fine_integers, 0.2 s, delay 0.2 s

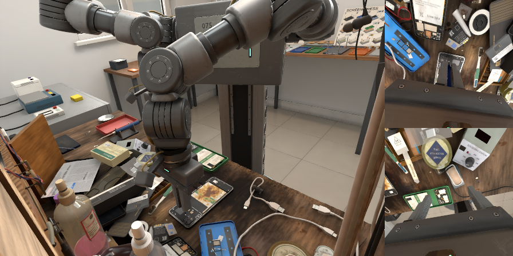R 371 -140 92, 0 0 -100, -41 -91 0, 88. L 594 15 45, 0 0 -100, -42 -91 -1, 8. Base. Camera 912 215 425, -80 -39 -47, -38 92 -11
37054,-13981,9207,-30715,6535,5,8815,59430,1523,4477,-30645,6681,-54,830,0,0,0

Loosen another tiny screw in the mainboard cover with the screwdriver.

37055,-13980,9194,-30717,6537,4,8815,59453,1545,4526,-24296,19886,-103,20,-1,0,-2
